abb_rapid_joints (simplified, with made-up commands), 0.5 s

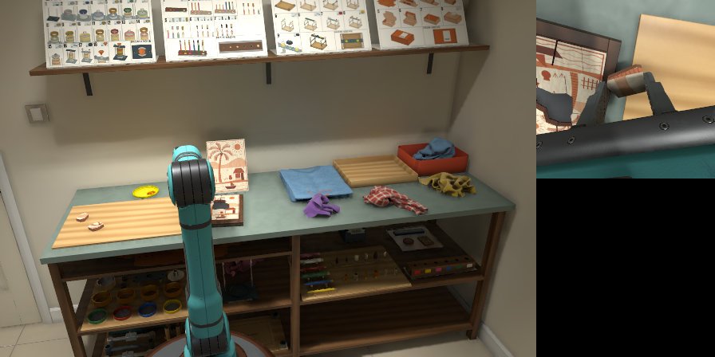R joints -42 -11 120 1 71 -18, 404 311 75, -1 1 -100, -86 51 1, 48. Base. Camera -784 -725 905, 79 45 -42, 48 -88 -3
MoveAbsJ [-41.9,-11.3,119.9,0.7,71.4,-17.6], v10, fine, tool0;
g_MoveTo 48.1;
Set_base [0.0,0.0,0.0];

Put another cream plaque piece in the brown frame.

MoveAbsJ [-35.1,-7.0,116.5,0.1,70.8,43.6], v150, fine, tool0;
g_MoveTo 42.1;
Set_base [-0.1,0.1,0.0];
